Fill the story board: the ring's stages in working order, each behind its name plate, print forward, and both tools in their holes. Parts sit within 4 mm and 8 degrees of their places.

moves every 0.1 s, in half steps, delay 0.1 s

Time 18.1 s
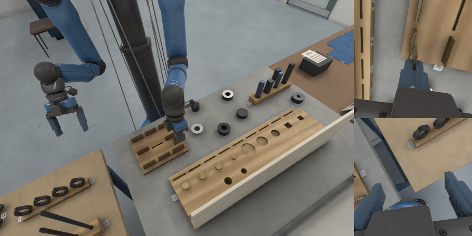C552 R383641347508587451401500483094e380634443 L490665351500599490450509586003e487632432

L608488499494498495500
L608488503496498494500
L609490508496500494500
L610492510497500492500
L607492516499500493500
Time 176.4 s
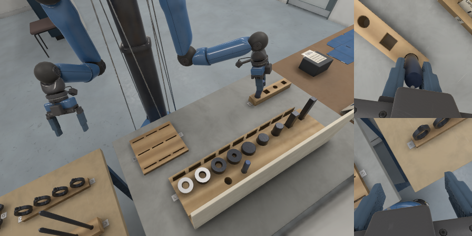C552 R383641347508587451401500483094e380634443 L584663417525596486449500414027e498633448

L496424498
L490426482497500497500
L482438463496500494500
L471450438495500491500
L461458416494500489500
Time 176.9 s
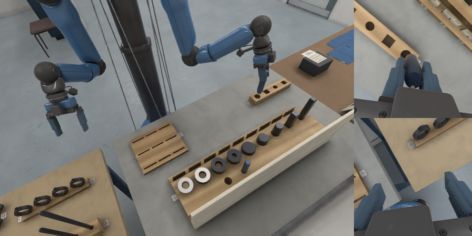C552 R383640347508587451401500483094e380634443 L582647413527595484449500414027e502632445

L456468408493500490500
L455472405491500491500
L455476405490500493500
L455482405491500496500
L454486404492502499500
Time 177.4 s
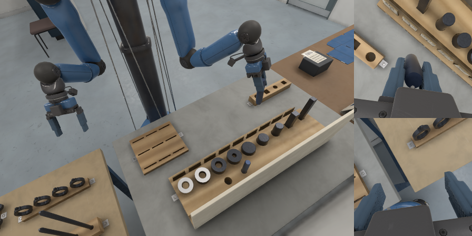C552 R383641347508587451401500483094e380634443 L569638385535591478450498414027e499632439

L452488403492502499500
L454488404494500499500
L451492405495500502500
L451494405496502505500
L453498406500502504500
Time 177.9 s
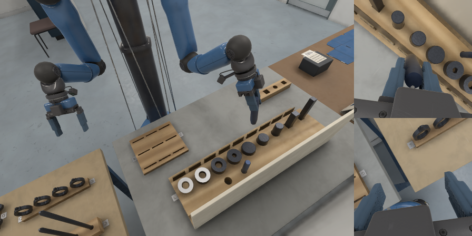C552 R383641347508587451401500483094e380634443 L558637361535590473449494414027e500630430

L452500408502500505500
L450502407502500505500
L452506408504500506500
L451510410506500507500
L453514410508502506500
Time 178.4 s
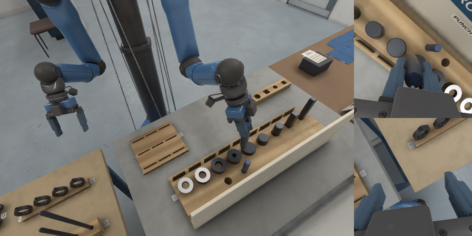C552 R383641347508587451401500483094e380634443 L543639332530592476450494414027e501623410

L456522414511502505500
L459534422511500505500
L463544432509500504500
L476542456
L489532482502500501500
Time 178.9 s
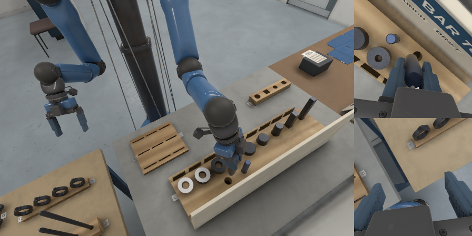C552 R383641347508587451401500483094e380634443 L531649310526596485449500414027e499613394

L499516497
hold
hold
hold
hold
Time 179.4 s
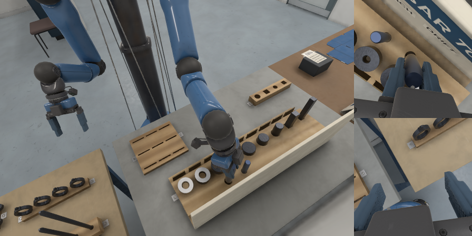C552 R383641347508587451401500483094e380634443 L531653309525596485450500414027e499613394

hold
L499500502
L501506503
L501510503
L500512500
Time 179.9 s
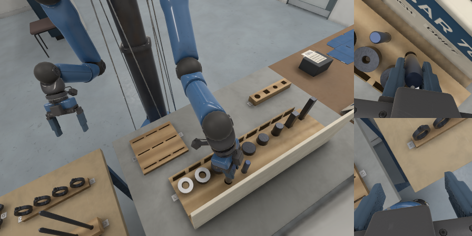C552 R383641347508587451401500483094e380634443 L531654309525596486450500414027e499613394

L498520499
L497526501
L499530502
L499526502
L499518502
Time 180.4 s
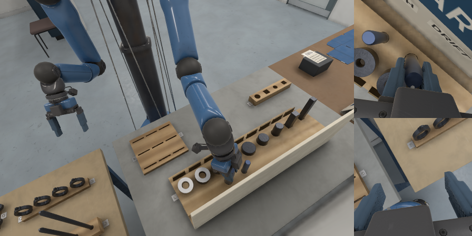C552 R383641347508587451401500483094e380634443 L531661309525596486450500414027e498613395

L499508502
L499502502
hold
hold
hold
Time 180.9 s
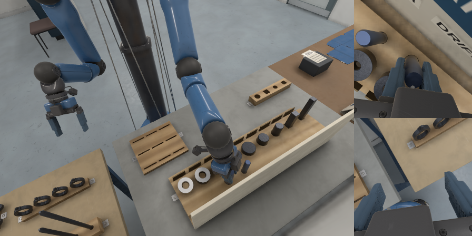C552 R382641347508587451401500483094e380634443 L531665309525596485450500414027e498614395

L499500502499500502510
L499500502499500502505
hold
hold
hold
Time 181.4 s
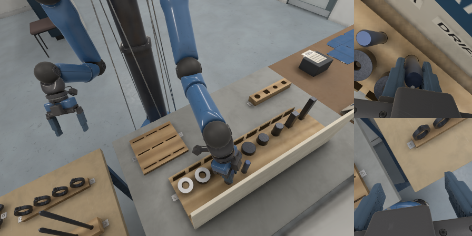C552 R383641347508587451401500483094e380634443 L531665309525596485450499414030e499614396

hold
L500490500
L500472500
L500454500
L500442500
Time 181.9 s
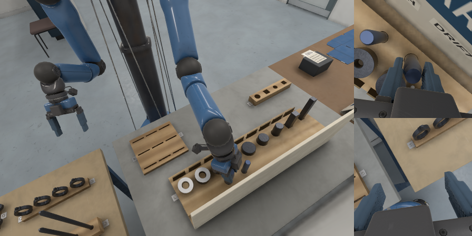C552 R383641347508587451401500483094e380634443 L531659309525596485449499414032e499613395

L496442514498500499500
L491448533496500498500
L483456556495500498528
L477460575491500496500
L474466585488500497500
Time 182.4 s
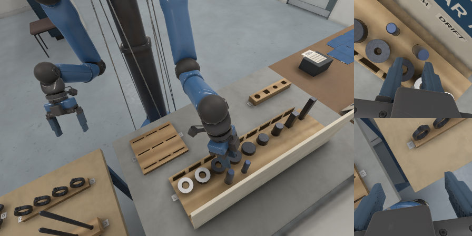C552 R382641347508587451401500483094e380634443 L528645320527594480449496414032e496620404

L474474587488500497500
L478486573491500496500
L485502548495500498500
L493508525
hold
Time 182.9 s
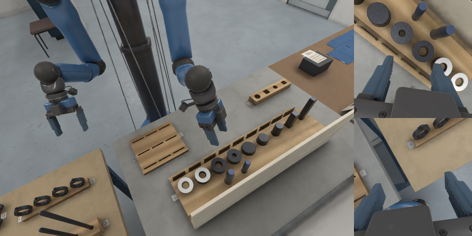C552 R382641347508587451401500483094e380634443 L523642336529592472449490415060e492628419

L499502502
hold
hold
hold
hold
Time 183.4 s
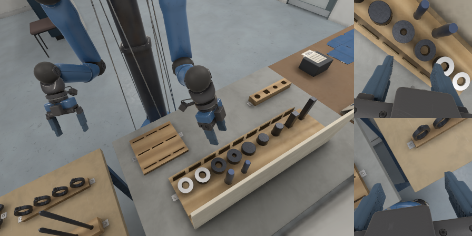C552 R382641347508587451401500483094e380634443 L523642337529592473449491414060e492628420

hold
hold
hold
hold
hold
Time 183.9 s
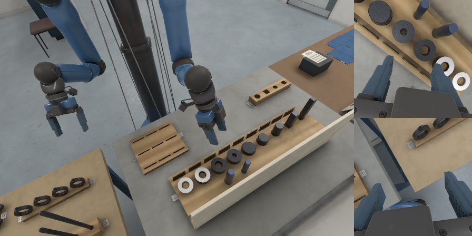C552 R382641347508587451401500483094e380634443 L523642337529592473449491414060e492628420

hold
hold
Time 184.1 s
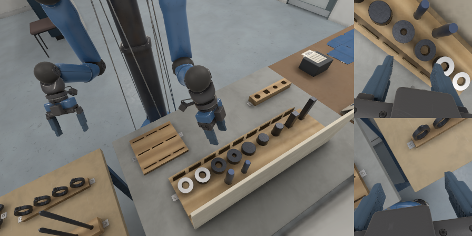C552 R382641347508587451401500483094e380634443 L523642337529592473449491414060e492628420

hold
hold
hold
L500500500
done
